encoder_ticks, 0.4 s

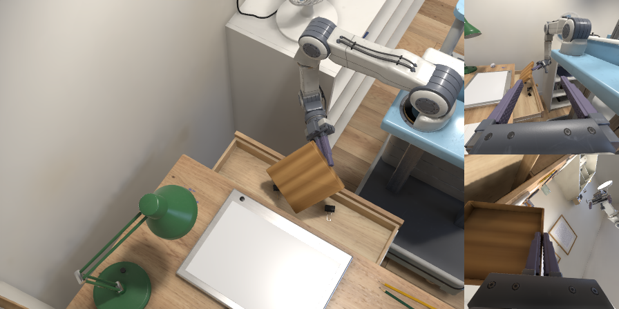R joints 89 83 104 50 88 -141, 470 -354 222, 75 66 5, -50 51 70, 5. L joints 22 39 129 51 87 17, 521 78 412, -27 -95 -18, -96 25 13, 80. Torso joints 754. Camera 1153 -173 1630, -35 -28 -89, -54 84 -5
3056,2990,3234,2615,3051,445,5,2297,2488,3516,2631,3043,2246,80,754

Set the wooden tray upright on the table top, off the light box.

3000,2905,3001,2420,3161,500,0,2297,2488,3516,2631,3043,2246,80,754
